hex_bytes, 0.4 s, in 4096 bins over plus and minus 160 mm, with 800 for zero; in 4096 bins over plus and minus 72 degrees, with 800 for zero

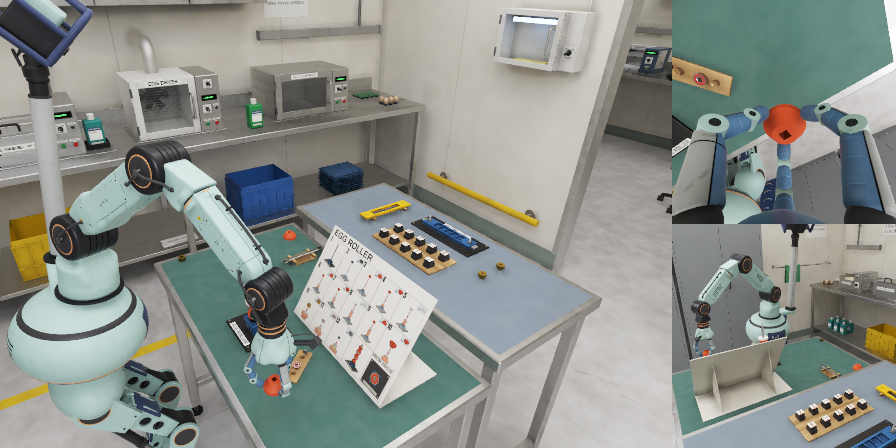R -123 789 702, 1 100 -2, -50 -1 -87, 46, tips 0 -28 146, 25 15 146, -31 18 146. Base. Camera 902, 1 48 88, 100 -1 0

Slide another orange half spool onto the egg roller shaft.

4984D84F9800807847C68800800800800800800800800800800800800
